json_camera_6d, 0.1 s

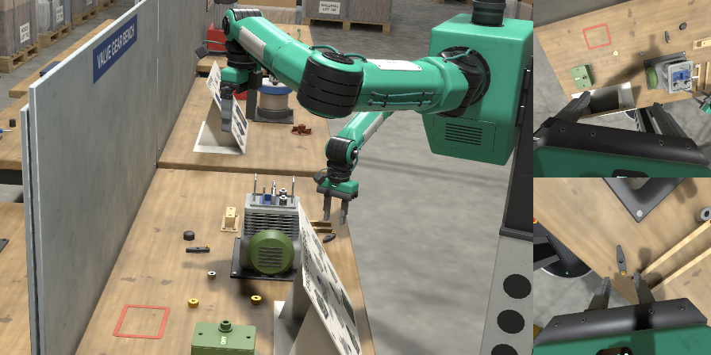R 198 118 2292, -6 94 33, -84 -23 50, 41. L -61 -128 1741, -6 94 34, 41 -29 87, 110. Base. Camera 933, 6 -94 -34
{"right": {"position": [0.198, 0.118, 2.292], "rotation": [-0.546, 0.249, -0.800, -0.836, -0.232, 0.498], "gripper": 0.041}, "left": {"position": [-0.061, -0.128, 1.741], "rotation": [-0.912, -0.195, 0.361, 0.405, -0.291, 0.867], "gripper": 0.110}, "base": [0.000, 0.000, 0.000]}

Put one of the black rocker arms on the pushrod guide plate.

{"right": {"position": [0.198, 0.118, 2.291], "rotation": [-0.541, 0.251, -0.803, -0.839, -0.230, 0.493], "gripper": 0.041}, "left": {"position": [-0.061, -0.127, 1.741], "rotation": [-0.912, -0.194, 0.361, 0.405, -0.290, 0.867], "gripper": 0.110}, "base": [0.000, 0.000, 0.000]}
